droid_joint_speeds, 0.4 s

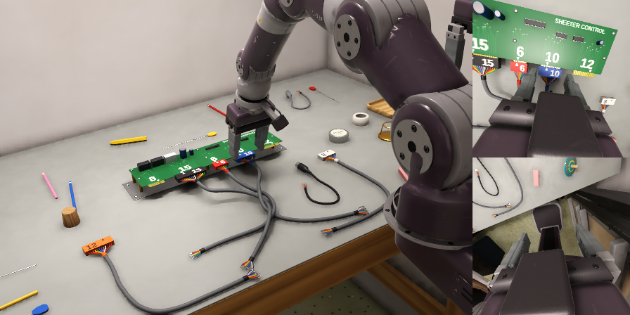R joints -18 -3 13 118 0 52 18, 336 -98 273, 0 0 -100, 0 -100 0, 94. L joints 5 56 9 73 -2 26 7, 621 244 60, 28 4 -96, 17 -98 1, 57. Torso joints 754. Base. Camera -337 560 585, 84 -25 -48, -32 -94 -7

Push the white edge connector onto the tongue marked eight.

[0.00, 0.00, 0.00, 0.00, 0.00, 0.00, 0.00, 0.00, -0.30, -0.19, 0.07, 0.16, -0.28, -0.05, 0.59, 0.43, 0.000, 0.000, 0.000, 0.000]
